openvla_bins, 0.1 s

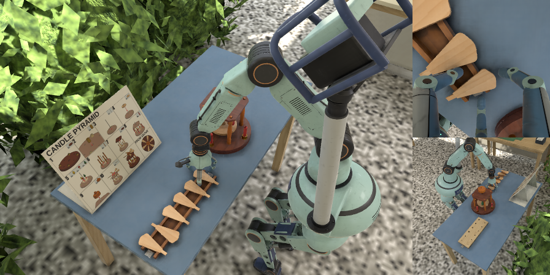R -24 145 1402, -1 65 76, 5 -76 65, 73, tips 0 -45 146, 38 22 146, -38 22 147. Base. Camera 1186, 1 -65 -76

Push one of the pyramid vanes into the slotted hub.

128 128 128 128 128 128 94 128 128 128 128 128 128 128 128 128 128 128 128
